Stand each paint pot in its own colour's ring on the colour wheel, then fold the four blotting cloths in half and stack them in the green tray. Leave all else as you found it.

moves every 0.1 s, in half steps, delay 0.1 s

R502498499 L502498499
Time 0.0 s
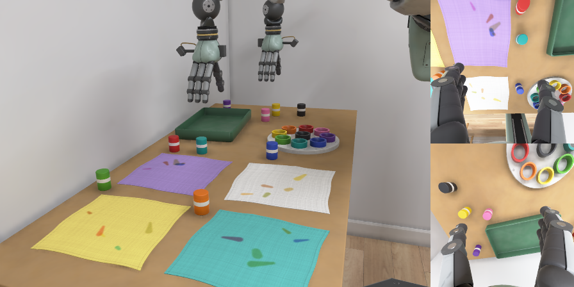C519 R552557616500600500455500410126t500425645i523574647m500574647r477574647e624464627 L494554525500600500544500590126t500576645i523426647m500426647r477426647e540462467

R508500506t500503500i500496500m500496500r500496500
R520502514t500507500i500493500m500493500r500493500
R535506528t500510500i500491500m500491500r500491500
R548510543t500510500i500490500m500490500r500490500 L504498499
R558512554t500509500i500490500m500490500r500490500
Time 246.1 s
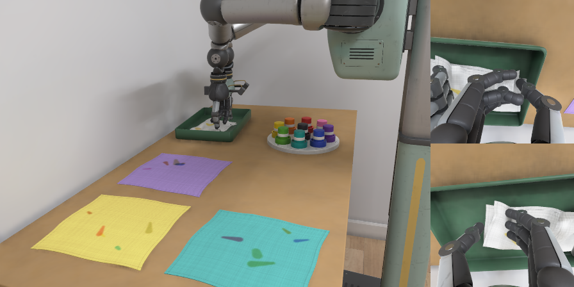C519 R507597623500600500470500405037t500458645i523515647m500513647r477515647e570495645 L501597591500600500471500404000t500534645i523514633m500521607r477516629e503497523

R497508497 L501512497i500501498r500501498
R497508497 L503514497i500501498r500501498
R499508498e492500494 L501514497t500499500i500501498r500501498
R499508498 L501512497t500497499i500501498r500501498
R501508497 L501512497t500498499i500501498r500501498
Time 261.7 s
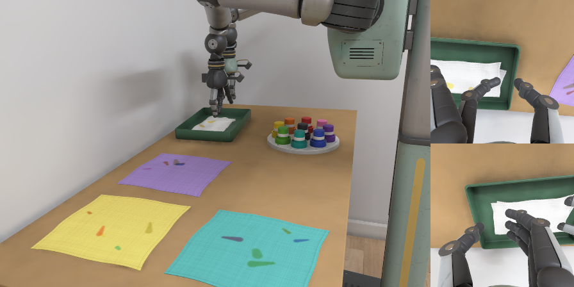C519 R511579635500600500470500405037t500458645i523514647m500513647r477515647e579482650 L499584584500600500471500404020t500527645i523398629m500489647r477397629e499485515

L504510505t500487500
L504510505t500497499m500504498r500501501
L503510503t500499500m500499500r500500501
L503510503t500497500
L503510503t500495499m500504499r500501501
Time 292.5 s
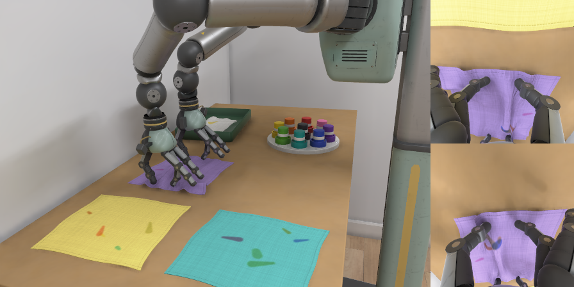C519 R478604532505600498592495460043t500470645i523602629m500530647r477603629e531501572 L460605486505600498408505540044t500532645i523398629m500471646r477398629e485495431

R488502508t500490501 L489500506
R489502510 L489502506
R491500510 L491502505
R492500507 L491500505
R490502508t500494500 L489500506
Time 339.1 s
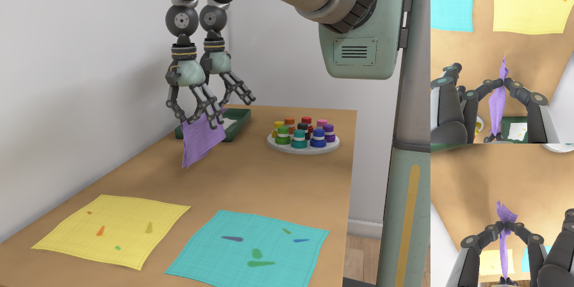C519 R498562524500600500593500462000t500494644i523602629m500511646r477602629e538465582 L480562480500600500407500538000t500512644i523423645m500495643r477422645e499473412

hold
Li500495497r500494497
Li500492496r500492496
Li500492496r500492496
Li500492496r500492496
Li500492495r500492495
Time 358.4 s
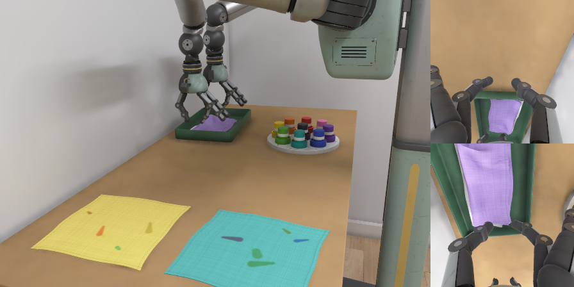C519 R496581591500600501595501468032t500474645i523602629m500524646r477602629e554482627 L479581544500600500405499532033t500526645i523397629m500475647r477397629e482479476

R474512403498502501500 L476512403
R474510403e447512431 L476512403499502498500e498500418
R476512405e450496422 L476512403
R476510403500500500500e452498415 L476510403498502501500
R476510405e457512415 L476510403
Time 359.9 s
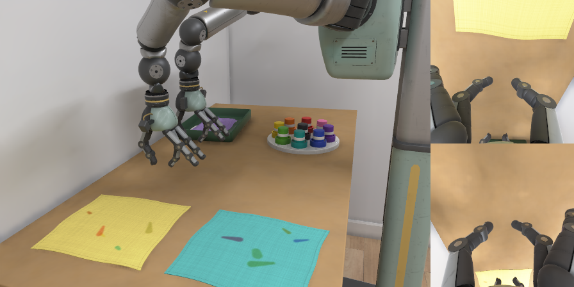C519 R478589529500600500594500465032t500474645i523602629m500524646r477602629e531490574 L461590482500600500406500534033t500526645i523397629m500475647r477397629e490485422

hold
hold
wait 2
R503498503 L503498503
R504498505 L504496505
hold
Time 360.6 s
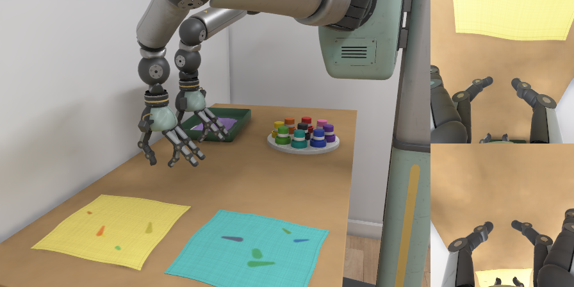C519 R478589529500600500594500465032t500474645i523602629m500524646r477602629e531490575 L461589482500600500406500534033t500526645i523397629m500475647r477397629e490485423

hold
L503498501
hold
B500503500
B499510500
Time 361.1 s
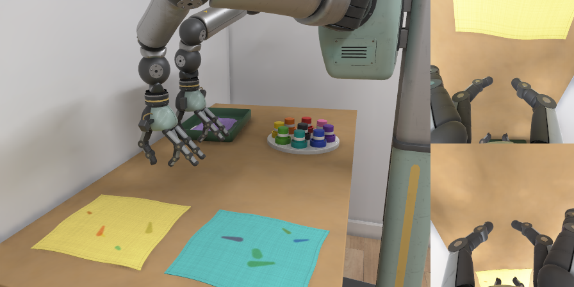C519 R478589529500600500594500465032t500474645i523602629m500524646r477602629e531490574 L461589483500600500406500534033t500526645i523397629m500475647r477397629e490485422

B498520500
B497530500
B496538500
B495545500
B495550500
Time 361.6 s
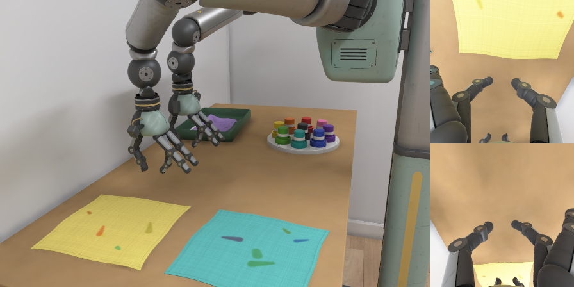C519 R472589513500600500594500465032t500474645i523602629m500524646r477602629e525490558 L456589467500600500406500534033t500526645i523397629m500475647r477397629e484485406

B494555501
B494557501
B494560500
B494559500
B494558500
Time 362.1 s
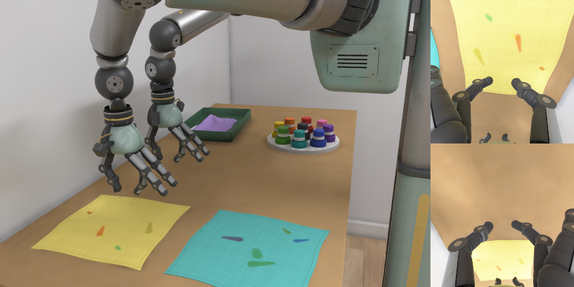C519 R462589484500600500594500466032t500474645i523602629m500524646r477602629e514490529 L445589437500600500406500534033t500526645i523397629m500475647r477397629e473485377

B494555500
B495550500
B495543501
B496535501
B497528500
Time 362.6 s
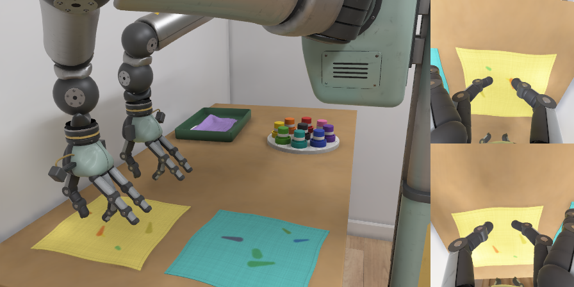C519 R453589459500600500594500466032t500474645i523602629m500524646r477602629e505490505 L436589413500600500406500534033t500526645i523397629m500475647r477397629e464485353

B498519500
B499510500
hold
hold
R505498503
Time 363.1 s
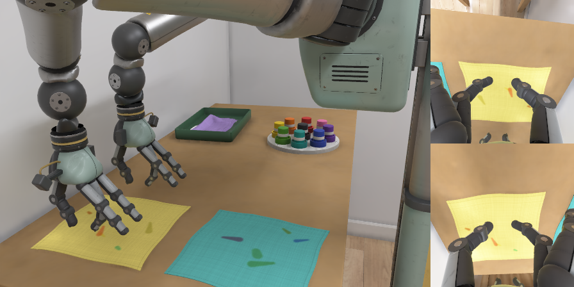C519 R451589455500600500594500466032t500474645i523602629m500524646r477602629e504490501 L434589408500600500406500534033t500526645i523397629m500475647r477397629e462485348

hold
hold
hold
hold
hold
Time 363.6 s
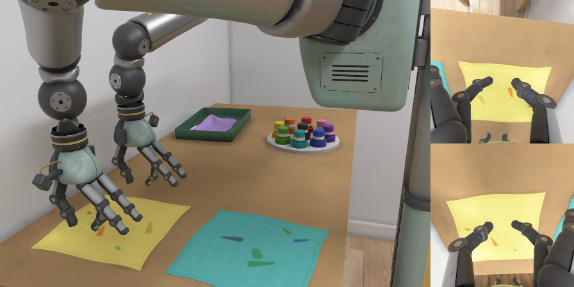C519 R451589454500600500594500466032t500474645i523602629m500524646r477602629e504490500 L434589408500600500406500534033t500526645i523397629m500475647r477397629e463485348

Lt500503500
Lt500522500m500509501
L502498499t500521500
Lm500510500
Lm500511498
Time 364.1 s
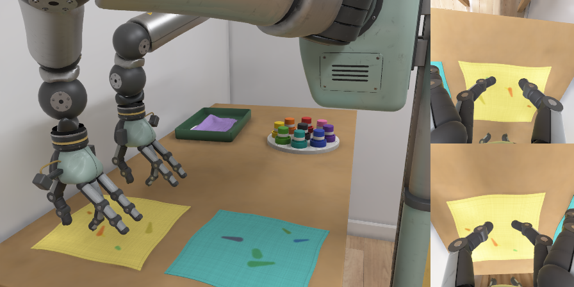C519 R451589455500600500594500466032t500474645i523602629m500524646r477602629e504490500 L434589408500600500406500534043t500544646i523397629m500484648r477397629e463485348

hold
hold
Lm500502500
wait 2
Rt500480500m500492502
Rt500478500
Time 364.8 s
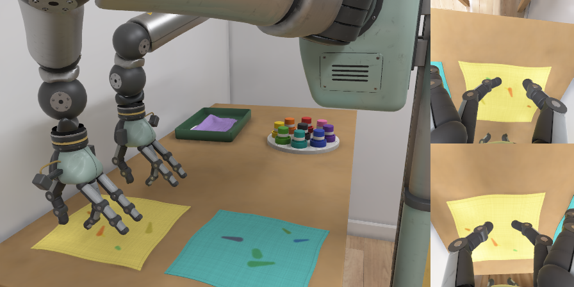C519 R451589455500600500594500466033t500474645i523602629m500524647r477602629e504490500 L434589408500600500406500534038t500547645i523397629m500492647r477397629e463485348

Rm500491501
Rm500488498
Rm500491498
hold
hold
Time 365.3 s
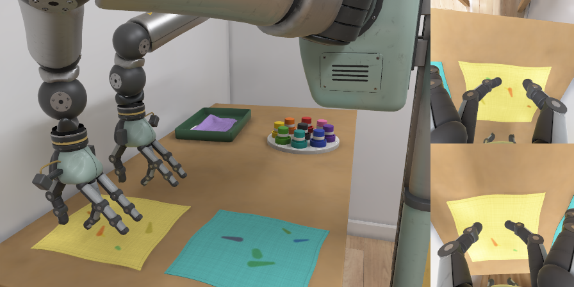C519 R451589455500600500594500466039t500453645i523602629m500510647r477602629e504490500 L434589408500600500406500534038t500547645i523397629m500492647r477397629e463485348

hold
hold
R506508504 L508506504
R509518508501500502500 L511518509501500502500
R510528511 L515528514
R510534511501498502500 L518532515501500502500
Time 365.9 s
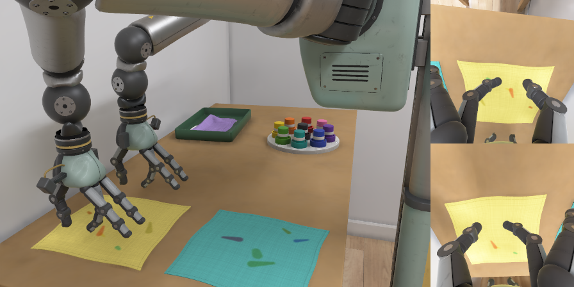C519 R452593456499600501594501466038t500453645i523602629m500509647r477602629e504492502 L436593409499600500406499534038t500547645i523397629m500492647r477397629e462487349

R509538509499498503500 L515534514e492532509
R509536508499500504500 L511536509501500502500e494534506
R508530504501500502500 L508532504
R505522503 L505524503
R504512501 L504514501
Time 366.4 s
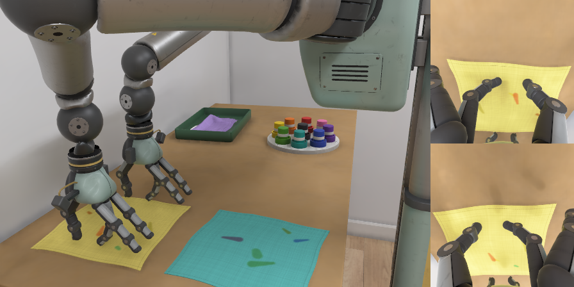C519 R453602457498600501594503466038t500453645i523602629m500509647r477602629e504498503 L438602412498600501406498534038t500547645i523397629m500492647r477397629e460493351

R503504501
hold
hold
R502502499 L503502501
R500506500 L503506501
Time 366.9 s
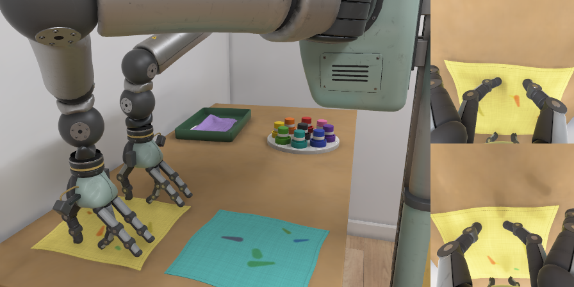C519 R453603457498600501594503466038t500453645i523602629m500509647r477602629e504498503 L438603412498600501406498534038t500547645i523397629m500492647r477397629e460493351

R499508503 L502508499
R499508503 L502508499
L503504501
hold
hold
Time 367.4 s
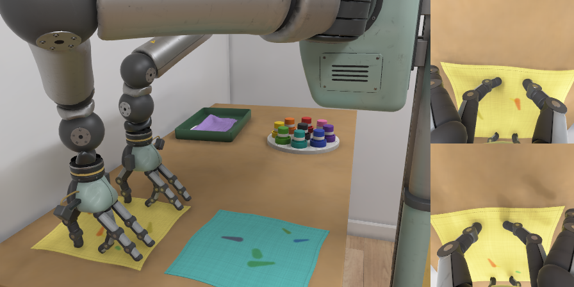C519 R452605458498600501594503466038t500453645i523602629m500508646r477602629e504500502 L438605412498600501406498534038t500547645i523397629m500492647r477397629e460494352

R503500501 L503498501
R503502501 L503502501
R503504501 L503504501
R503504501 L503506501
R503504501
hold
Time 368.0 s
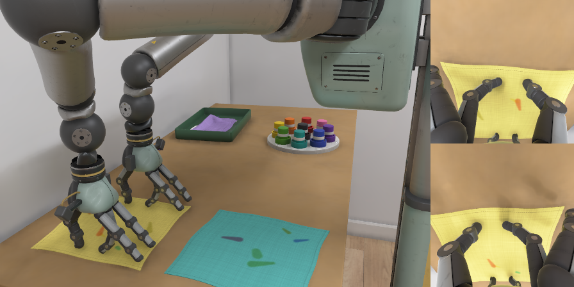C519 R453605457498600501594503467037t500453645i523602629m500507645r477602629e504500501 L438606412498600501406498534037t500547645i523397629m500492646r477397629e460495352

R501504502
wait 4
R501504502499500496500 L501504502499500498500
L499504503499500496500
hold
hold
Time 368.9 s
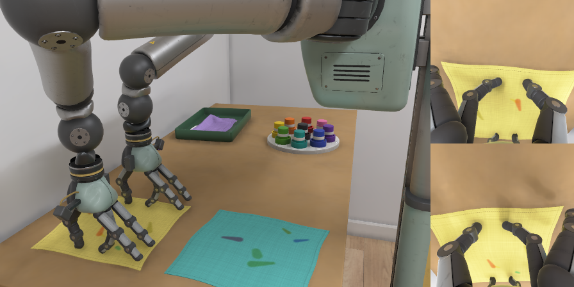C519 R453605457499600500594501467037t500453645i523602629m500507645r477602629e503500501 L438606412500600500406500534037t500547645i523397629m500492646r477397629e459495353

hold
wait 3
R501504502499500496500 L500504500499500498500
L500504500499500496500
hold
R503506501
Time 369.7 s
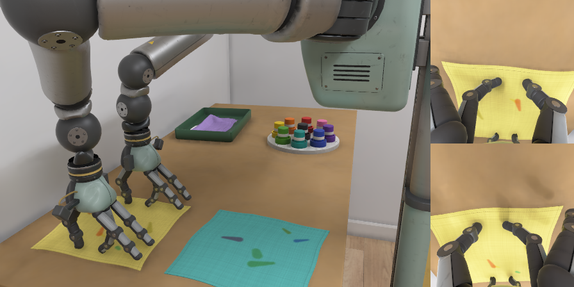C519 R453605457500600500594500467037t500453645i523602629m500508646r477602629e503501500 L438605412501600500406501534037t500546645i523397629m500492646r477397629e459495354

Lt500502500
hold
Lt500501500
hold
Lt500480500
Lt500477500
Lt500476499
Lt500475497
Lt500475495
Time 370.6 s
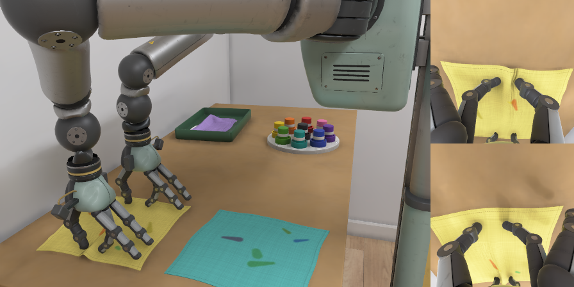C519 R453605457500600500594500467037t500453645i523602629m500508646r477602629e503501500 L437605412501600500406501534019t500527645i523397629m500490647r477397629e459494353

Lt500475493
Lt500489497
Lt500506502
Lt500512503
Lt500512503
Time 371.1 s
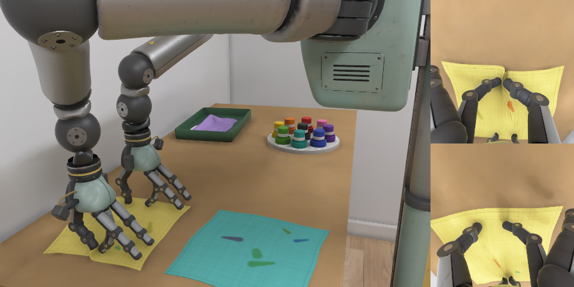C519 R453605457500600500594500467037t500453645i523602629m500508646r477602629e503501500 L438605412502600500406502534005t500514643i523397629m500492646r477397629e459495354

hold
Lt500506501
Lt500509502
Rt500520500 Lt500512502
Rt500523500 Lt500514502
Rt500523500 Lt500515502
Rt500517499 Lt500514502
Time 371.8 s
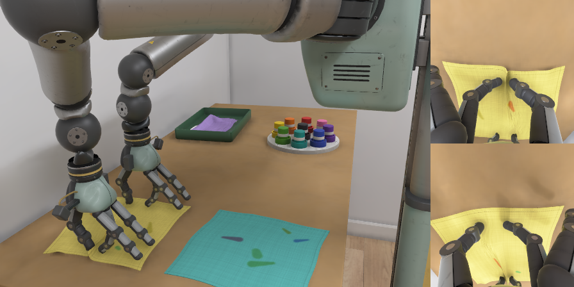C519 R452605458499600500594501466029t500462646i523602629m500509647r477602629e503500500 L438605412502600500406502534013t500523644i523397629m500493646r477397629e459494353

Lt500511503
Lt500507503
Lt500503503
Lt500500502
Lt500497502
Lt500496501
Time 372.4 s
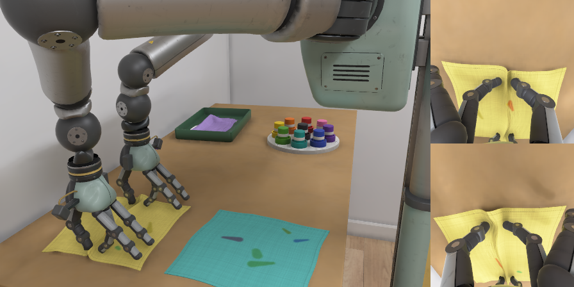C519 R451605458499600500594501466023t500468646i523602629m500508646r477602629e503500500 L438605412501600500406501534014t500524646i523397629m500492647r477397629e459494353

Lt500496500
Lt500497499
Lt500499498
R510508499499500496500 Lt500501497
R512506498499500498500 L508504499500500500500t500503497
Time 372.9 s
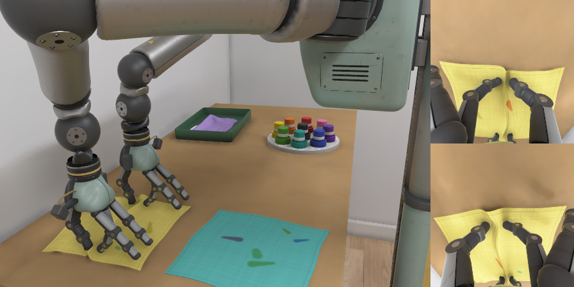C519 R451605458499600501594501466022t500468646i523602629m500508646r477602629e503500501 L437605412501600500406501534012t500522645i523397629m500492646r477397629e459494353

hold
R510504499 Lt500502500
Lt500500502m500498501
hold
hold
Lt500499501
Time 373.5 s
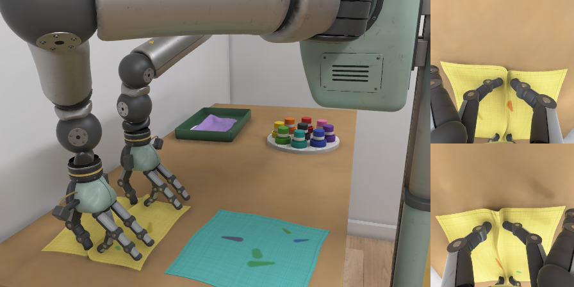C519 R452605458499600501594501466019t500472646i523602629m500508646r477602629e503500501 L438605412500600500406500534012t500523644i523397629m500494646r477397629e459495353

R503498501500500500500 L503498501t500498502
hold
Lt500498501
hold
Lt500500499
Rt500502500 Lt500501498
Rt500517498 Lt500502497
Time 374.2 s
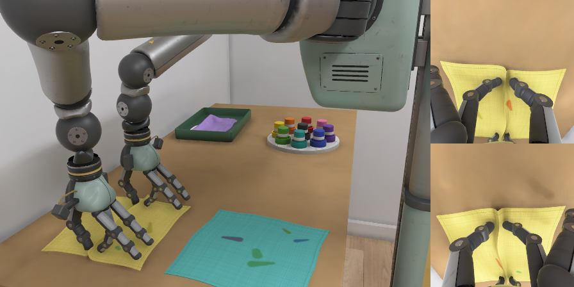C519 R452605458499600501594501466013t500477645i523602629m500508646r477602629e503500501 L437605412500600500406500534012t500522645i523397629m500492646r477397629e459494353

Lt500502497
Lt500501500
Lt500500501
hold
Lt500499501
hold
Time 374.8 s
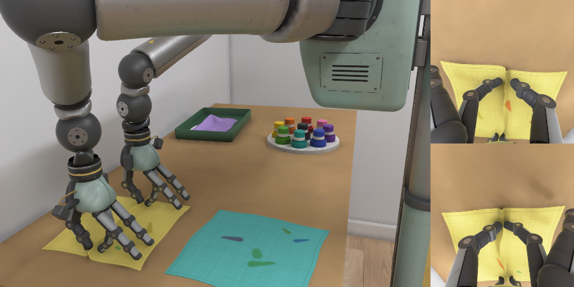C519 R452605458499600501594501466001t500491644i523602629m500510647r477602629e503500501 L438605412501600500406501534013t500523645i523397629m500493646r477397629e459494353

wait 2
Lt500488500
Lt500484500
Lt500485500
Lt500484498
Lt500481495
Lt500479492
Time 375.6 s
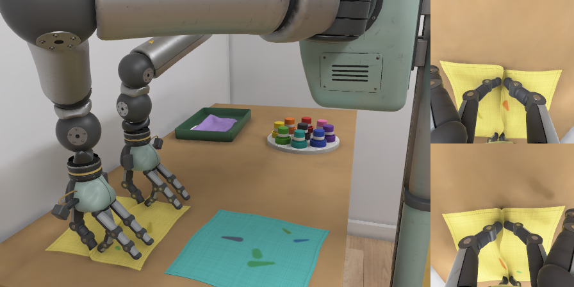C519 R452605458499600501594501466000t500491644i523602629m500510647r477602629e503500501 L437605412500600500406500534001t500509646i523397629m500490647r477397629e459494353

Lt500480490
Lt500490493
Lt500499497
Lt500502498
Lt500502499
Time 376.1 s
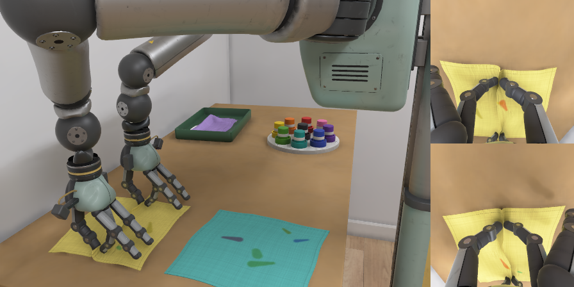C519 R452605458499600501594501466000t500491644i523602629m500510647r477602629e503500501 L437605412501600500406501534000t500505644i523397629m500487647r477397629e459494353

hold
hold
R503498501 L500500500
R503496501 L500498500
hold
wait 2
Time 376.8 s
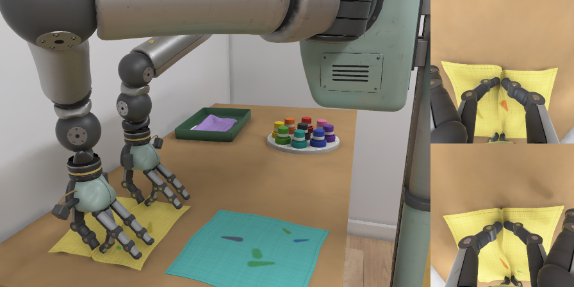C519 R452605458499600501594501466000t500493643i523602629m500510647r477602629e503500501 L437605412501600500406501534001t500507644i523397629m500489647r477397629e459494353

Rt500512494m500492497
hold
hold
Rm500492497
Rm500492497
Rm500492497
Rm500492497
Rm500492497
hold
Rm500492497
hold
hold
Rm500492497 Lt500490494m500508497
hold
hold
Lm500508497
hold
Lt500492496m500508497
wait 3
R504496501 L504496501m500508497
R504492501 L504492501
R503486501m500492497 L502486499
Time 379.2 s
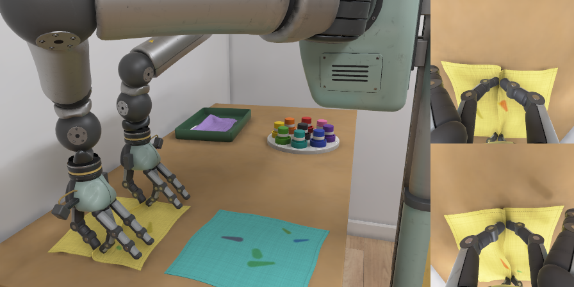C519 R452604458499600501594501466000t500496642i523602629m500513647r477602629e503499501 L438605412501600500406501534000t500504642i523397629m500488647r477397629e459494353

R503484501 L502482499m500508497
R503480501 L503480501
R503476501 L503478501
R503472501m500492497 L503472501m500508497
R504470501 L503468501
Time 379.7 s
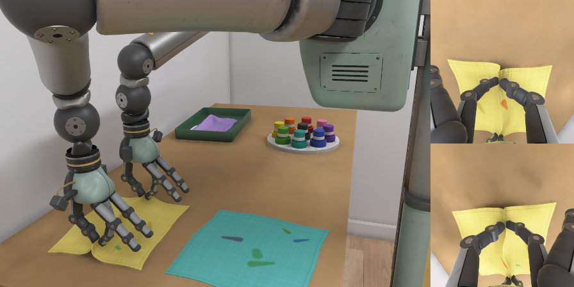C519 R452599458499600501594501466000t500496642i523602629m500513647r477602629e504496502 L437599412501600500406501534000t500504642i523397629m500487647r477397629e460492351

R504466501 L504464501
R504462501 L504462501
R506460500 L504460501
R504460501 L504462501m500508497
R504462499 L504460501
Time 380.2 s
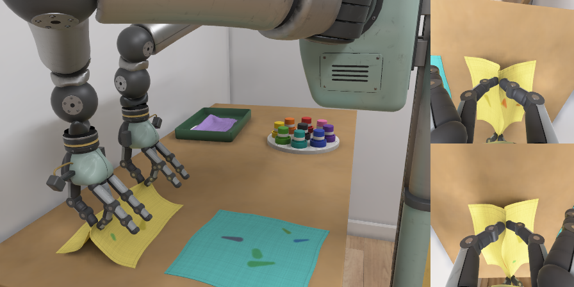C519 R452589458499600500594501466000t500496642i523602629m500513647r477602629e504490504 L438590412501600500406500534000t500504642i523397629m500487647r477397629e462488349

R504462501500498500500 L504460499500498500500
R506460500 L504460499
R506460500 L506460500e504480499
R506460500499500498500 L504460501e504478499
R506462500 L504460501498498501500e504474499
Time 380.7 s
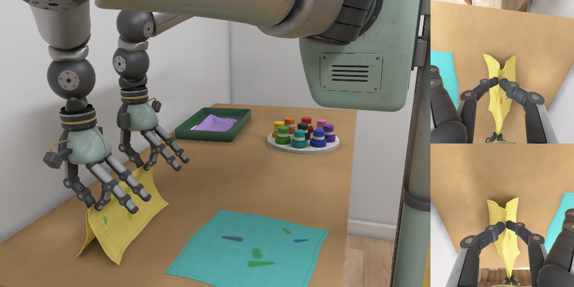C519 R453579457499600500595501467000t500496642i523602629m500513647r477602629e505484505 L438579411500600500406500533000t500504641i523397629m500487647r477397629e463484347

R506462498e504468494 L506462498e505470503
R506462500500498500500e508460491 L506462500e504474501
R506464500e506466492 L506464500e504482501
R506468500 L504466501
R506472500 L503470501500498500500
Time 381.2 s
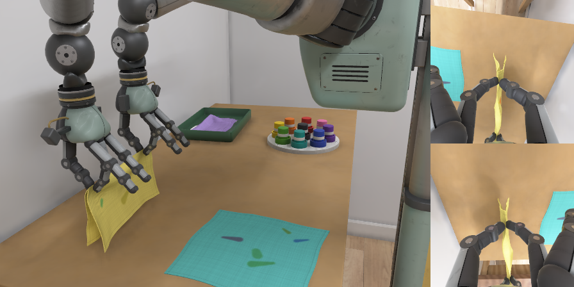C519 R454570457499600500595501468000t500496642i523602629m500513647r477602629e506475505 L439570411500600500405500532000t500504641i523397629m500487647r477397629e465477346

R504476501 L504476501e504484501
R504478501 L504480499e504482501
R504482501e504484492 L504482499e503482503
R504488501e503482491 L504486501e501488504
R504492501499498498500e503486489 L504490501
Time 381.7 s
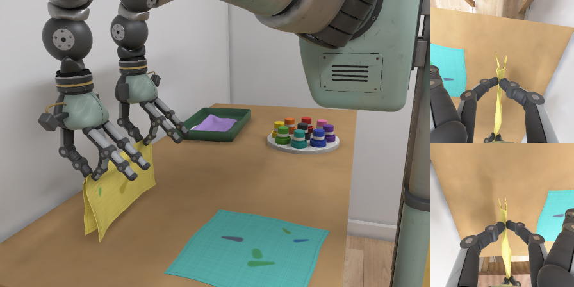C519 R454565457499600500595501468000t500496642i523602629m500513647r477602629e508471505 L439565411500600500405500531000t500504641i523397629m500487647r477397629e466473346

R503494501 L503494501
hold
hold
hold
L504498501
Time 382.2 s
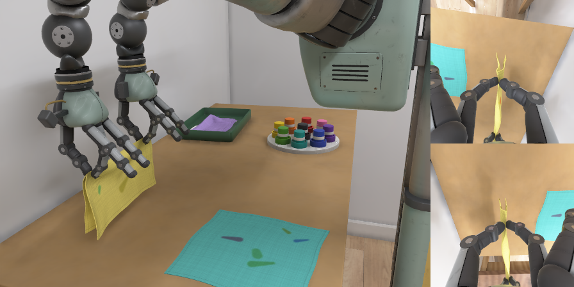C519 R454564457500600500595500469000t500496642i523602629m500513647r477602629e508470504 L439565411500600500405500531000t500504641i523397629m500487647r477397629e466473346

R504498501
hold
hold
hold
hold
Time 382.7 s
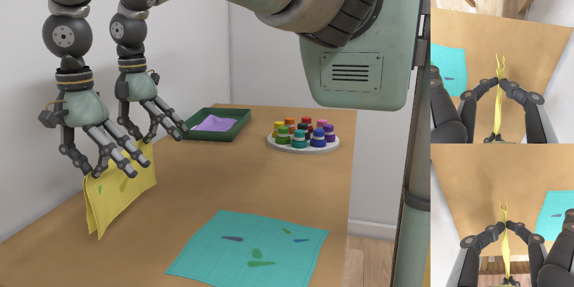C519 R454564457500600500595500469000t500496642i523602629m500513647r477602629e508470504 L439565411500600500405500531000t500504641i523397629m500487647r477397629e466473346

hold
B500499500
B501493500
B502482500
B503470500
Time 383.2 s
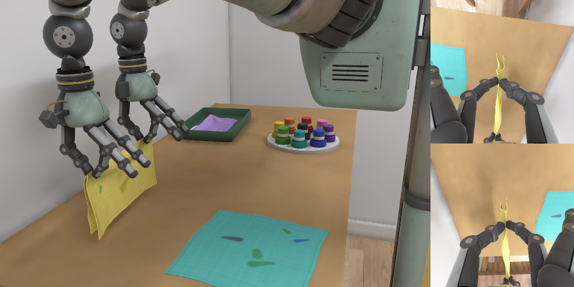C519 R455564459501600500595500469000t500496642i523602629m500513647r477602629e509470507 L440565413501600500405500531000t500504641i523397629m500487647r477397629e468473349

B504460499
B505451499
B506444499
B507439499
B507436499
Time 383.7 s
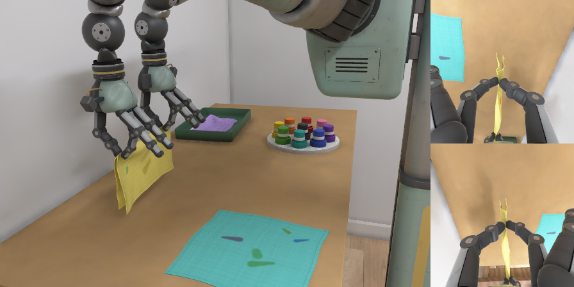C519 R465564486500600500595500469000t500496642i523602629m500513647r477602629e518470533 L450564440500600500405500532000t500504641i523397629m500487647r477397629e476473375

B507434500
B507435499
B507437499
B506441499
B505447499
